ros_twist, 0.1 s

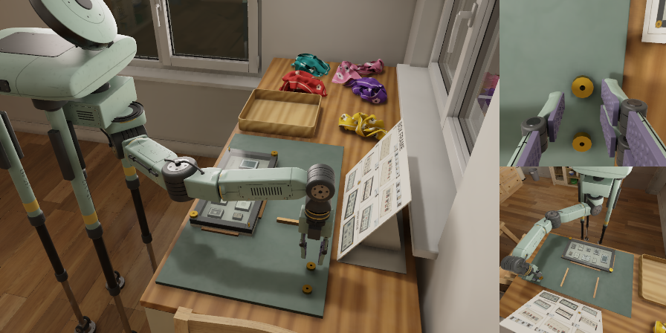R 869 -215 76, 0 0 -100, 100 1 0, 34. Base. Camera 909 -988 922, -22 78 -59, 97 26 -2

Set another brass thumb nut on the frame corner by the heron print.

twist: {linear: {x: 0.001, y: 0.004, z: -0.065}, angular: {x: 0.00, y: 0.00, z: 0.00}}
gripper: {position: 0.034}
cmd_vel: {linear: {x: 0.000, y: 0.000}, angular: {z: 0.00}}
